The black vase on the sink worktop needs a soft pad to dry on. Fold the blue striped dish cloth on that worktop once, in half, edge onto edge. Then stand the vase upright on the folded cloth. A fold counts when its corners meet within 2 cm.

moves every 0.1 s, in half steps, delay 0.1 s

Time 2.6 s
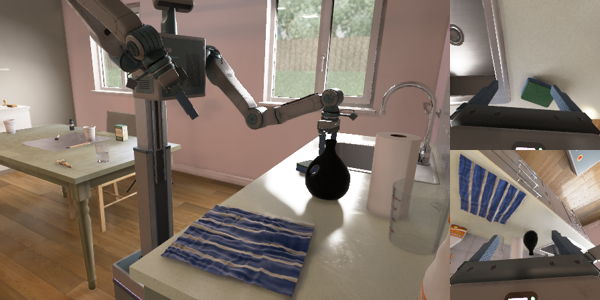C515 R479533456555583507487501599110e382431479 L605584550500600500437500422110e538557605

R531508472564620482500
R525510469566618482500
R520512466565618480500
R514514463565616478500
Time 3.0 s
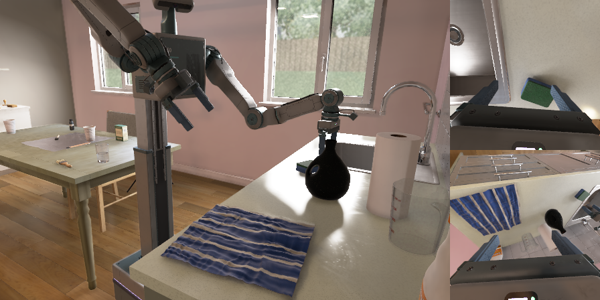C515 R485535452563577496547466582110e386431478 L605584550500600500437500422110e538557605

R505516460563614478500
R499516460561612477500
R493518461558608475500
R489518461556606473500
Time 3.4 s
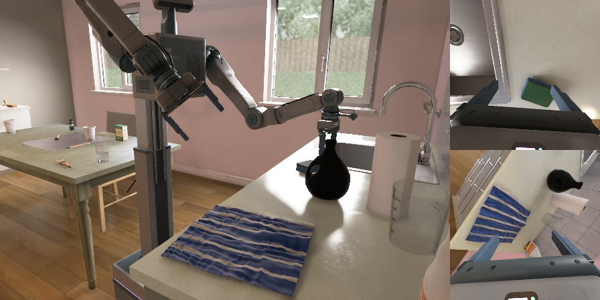C515 R487538445565574482575439524110e391432476 L605584550500600500437500422110e538557605

R483518462554602472500
R479518465550600473500
R475520466546594473500
R474520468542590474500
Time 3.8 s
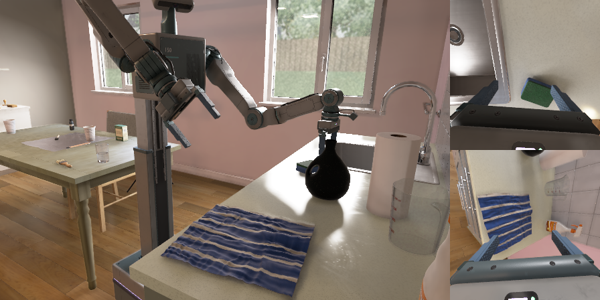C515 R485542439562572468562430463110e394434475 L605584550500600500437500422110e538557605

R472520471536584473500
R471518473532580474500
R469518477528574475500
R470516479526568477500
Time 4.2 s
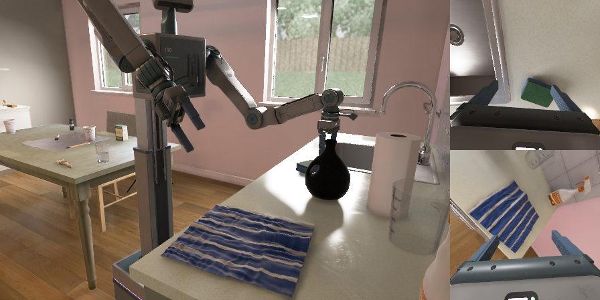C515 R481545433554572456525436427110e397435474 L605584550500600500437500422110e538557605

R472514483522562478500
R473512487519556480500
R475510488515550483500
R478508492512542486500
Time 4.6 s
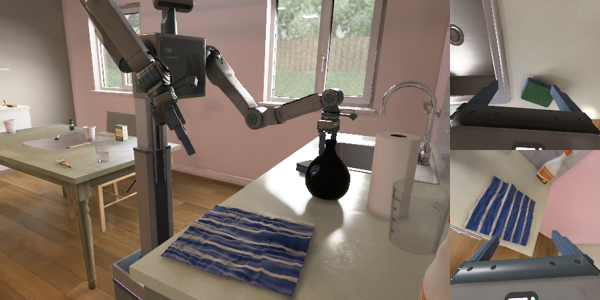C515 R477548430545572447489446417110e399436473 L605583550500600500437500422110e538557605

R482506493510534488500
R485504497506526491500
R487502498505520493500
hold
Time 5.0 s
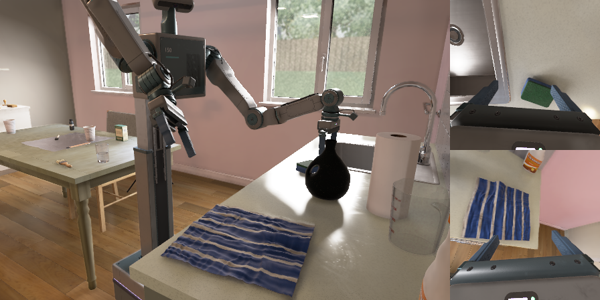C515 R474550428539572443468453418110e401436473 L605584550500600500437500422110e538557605

R494498501502506498500
hold
hold
hold
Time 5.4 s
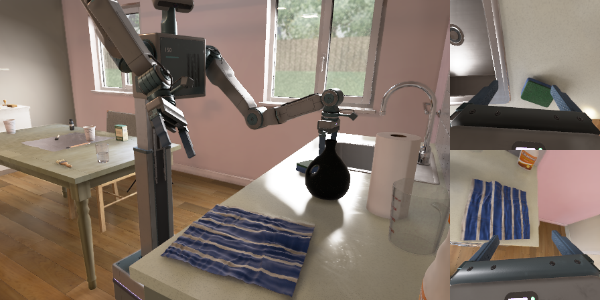C515 R473551428538572442463455419110e401436473 L605584550500600500437500422110e538557605

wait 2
R501496504
R499494506
hold
R499494506
hold
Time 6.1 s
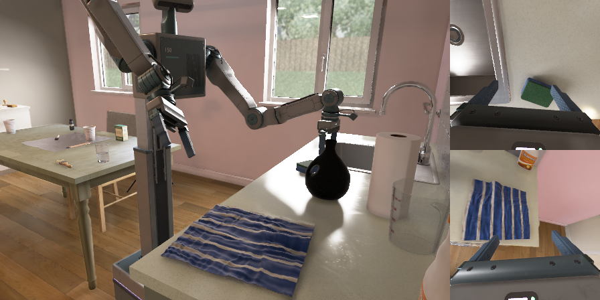C515 R473550428538572442463455419110e401436473 L605584550500600500437500422110e538557605

hold
R498494502
R498492500
R493486493496502499500
R487478482493504497500
R480468471489506496500
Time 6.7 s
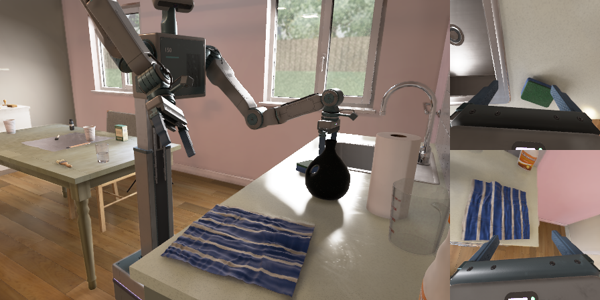C515 R472550428538572442462454419110e400436473 L605584550500600500437500422110e538557605

R472460458487506496500
R462452450483508497500
R453446442481510497500
R444440437479512496500
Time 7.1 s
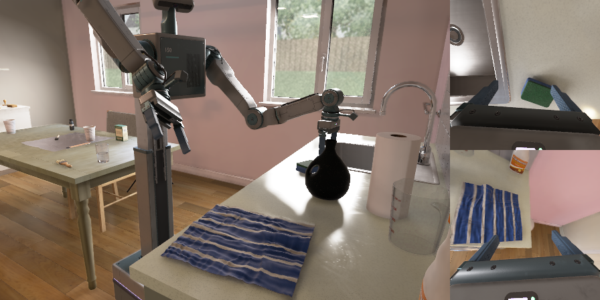C515 R468544421537567435459449424110e388439473 L605584550500600500437500422110e538557605

R433438433479516496500
R425440432479518498500
R414444432482520499500
R409452435482522501500
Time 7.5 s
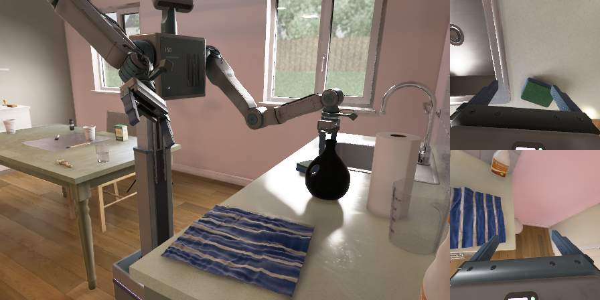C515 R459536411533559427453443433110e375444473 L605584550500600500437500422110e538557605

R404462440486522503500
R401474447489522504500
R402488455493522505500
R406502464499522506500
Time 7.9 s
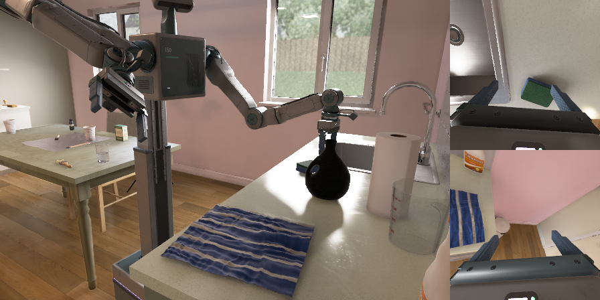C515 R445530401524553419446438443110e356458474 L605584550500600500437500422110e538557605

R416518475503520506500
R428532487509518506500
R444544496514514508500e464646515
R460552505518510507500e484644513
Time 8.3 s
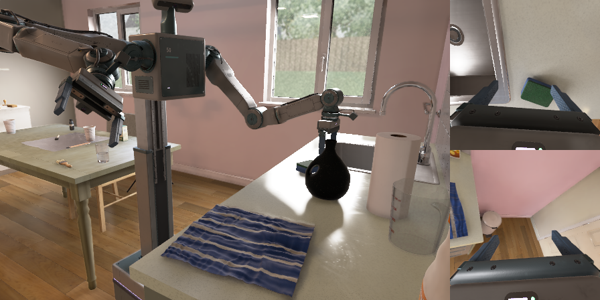C515 R431532395513555417442436449110e343481477 L605583550500600500437500422110e538557605

R478560514520504507500
R496564521523500506500
R513566528525494506500
R531564535527490505500
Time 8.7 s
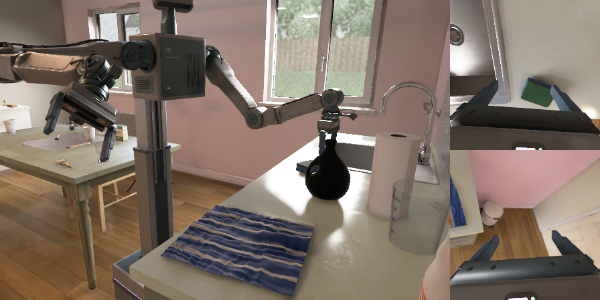C515 R427541396507563423442440445110e341502479 L605583550500600500437500422110e538557605

R545560536525486504500
R556554541525484502500
R562546539523480502500
R564538541520480500500
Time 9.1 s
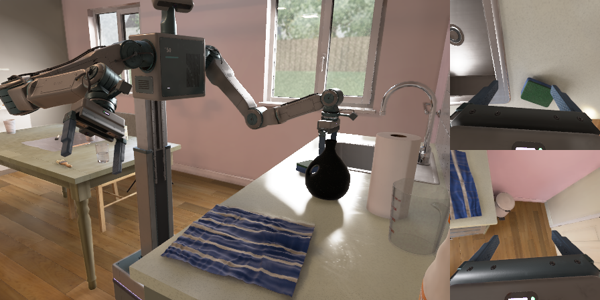C515 R433551400510574434448447433110e348525480 L605583550500600500437500422110e538557605

R562530539518480501500
R557522536516482499500
R550516531512482500500
R544512527510486498500
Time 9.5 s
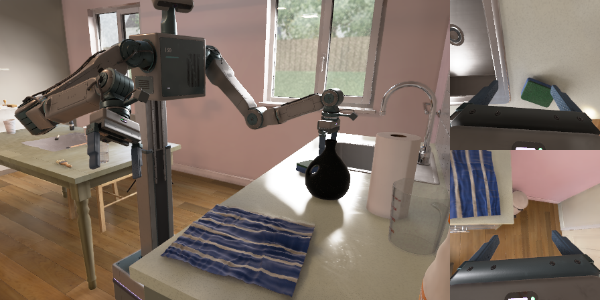C515 R443557406517581443456455423110e358538481 L605584550500600500437500422110e538557605

R532508521508488499500
R521502514
hold
hold
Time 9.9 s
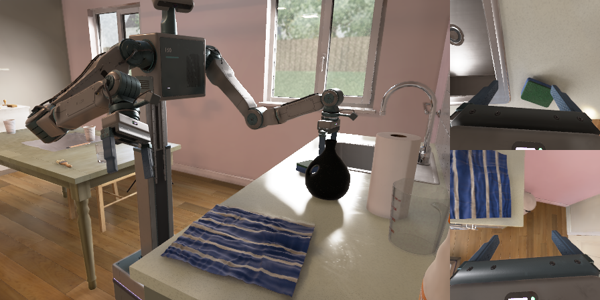C515 R449559409521583449461459417110e364544482 L605584550500600500437500422110e538557605

hold
R500496502500500500491
R506500499504502501500
R517504493511504504469
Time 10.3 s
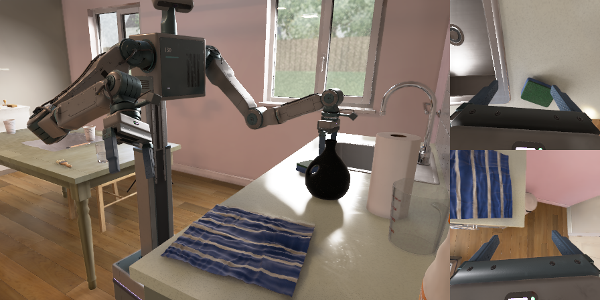C515 R449559409521584449461460417110e365544482 L605583550500600500437500422110e538557605

R534514484522506508500
R551526476532508510460
R566540472539510513473
R572552469543510514477
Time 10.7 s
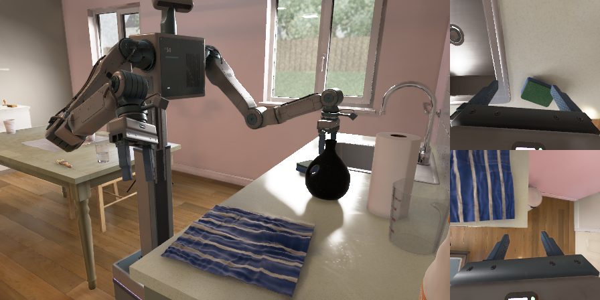C515 R454562406516590459460468414057e378550481 L605583550500600500437500422110e538557605

R573566468544508516500
R572576471546506516495
R566584474542504517500
R561584477537502516500
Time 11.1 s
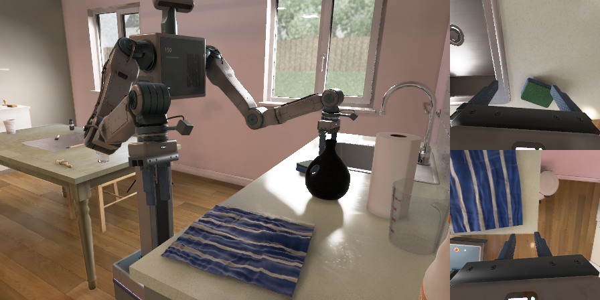C515 R465573400507598482458487410038e406552478 L605584550500600500437500422110e538557604

R548572483529500513500
R534552488520500509500
R517530495511500506500
hold
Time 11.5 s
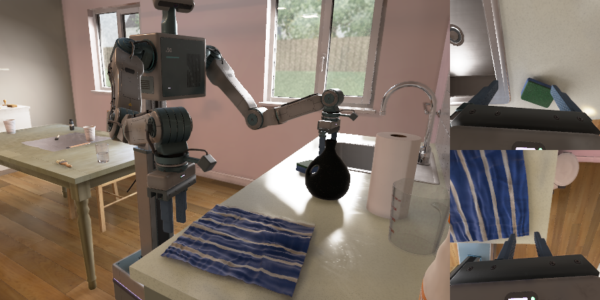C515 R473585397501600499458499409038e426544476 L605584550500600500437500422110e538558605

hold
hold
hold
hold
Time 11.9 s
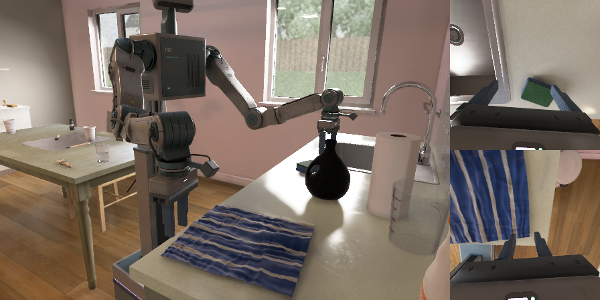C515 R474586397500600500458500409038e429541475 L605583550500600500437500422110e538558605

R498514502500502500500
R498532502
R496554503500504500500
R498568502500506500500
R499572504
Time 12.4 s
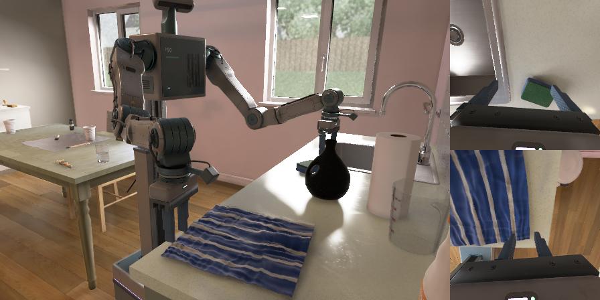C515 R474590397500600500457500410038e429542476 L605584550500600500437500422110e538558605

R499566504500504500497
R499550504
R499532504498502498497
R499516506498502498497
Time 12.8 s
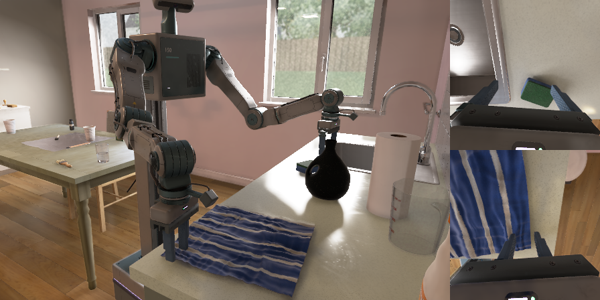C515 R473602397500600501455500411038e431543477 L605584550500600500437500422110e538558605

R499506508500502498497
R502502510500500500500
R503502514500500500497
R505500515
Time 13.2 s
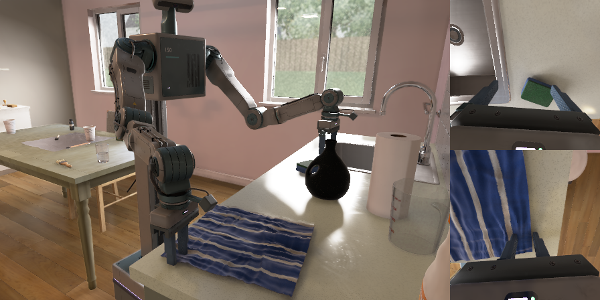C515 R474604397501600500454500411032e430543477 L605583550500600500437500422110e538557605

R505500517500500500497
R505500517
R505500515500500502497
R504500513
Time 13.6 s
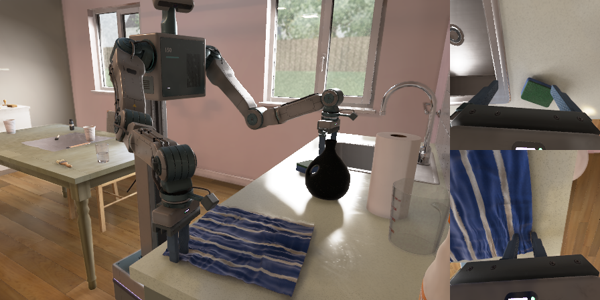C515 R474603399500600500454500411025e430545478 L605584550500600500437500422110e538557605

R504500509500500500497
hold
R499500506500500500497
R499500504
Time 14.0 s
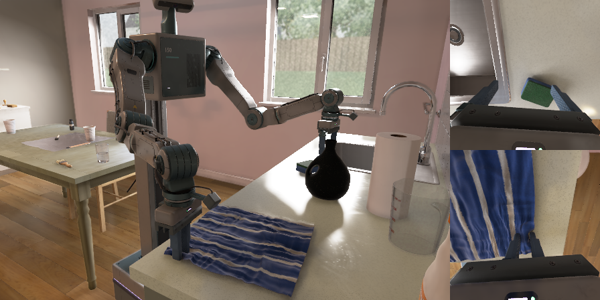C515 R475603400500600500454500411019e430546479 L605583550500600500437500422110e538557605

R499500504500500500497
hold
R498500502500500500497
hold
